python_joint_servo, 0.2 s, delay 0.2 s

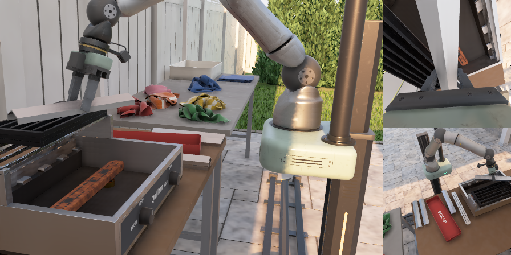R joints -15 40 34 80 -19 47 -10, 559 416 246, 17 30 -94, -87 50 0, 50. Torso joints 574. Camera 111 1259 441, 20 -95 -26, -98 -21 3
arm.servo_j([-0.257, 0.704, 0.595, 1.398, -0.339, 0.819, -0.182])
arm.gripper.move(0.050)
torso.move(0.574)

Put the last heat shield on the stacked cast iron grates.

arm.servo_j([-0.100, 0.855, 0.694, 1.194, -0.327, 0.969, -0.603])
arm.gripper.move(0.040)
